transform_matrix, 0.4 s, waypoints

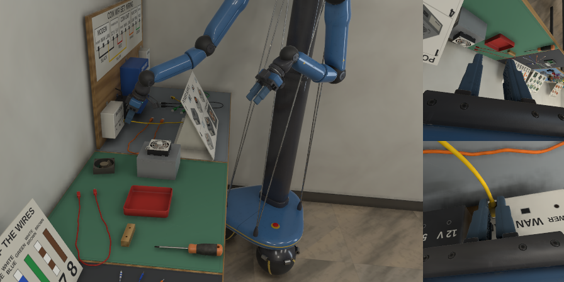R 628 -416 83, 25 -31 -92, 79 62 0, 13. L 425 123 299, 68 -18 -71, 26 96 0, 34. Base. Camera 1577 883 805, -68 -57 -46, -66 75 6
right matrix: -0.567 0.786 0.247 0.628 0.720 0.618 -0.315 -0.416 -0.400 0.000 -0.916 0.083; gripper: 0.013
left matrix: -0.683 0.263 0.681 0.425 0.187 0.965 -0.184 0.123 -0.706 0.002 -0.708 0.299; gripper: 0.034
base: 0.000 0.000 0.000

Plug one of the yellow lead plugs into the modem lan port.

right matrix: -0.552 0.785 0.280 0.636 0.700 0.619 -0.355 -0.426 -0.453 0.000 -0.892 0.081; gripper: 0.000
left matrix: -0.684 0.263 0.681 0.426 0.188 0.965 -0.183 0.121 -0.705 0.003 -0.709 0.298
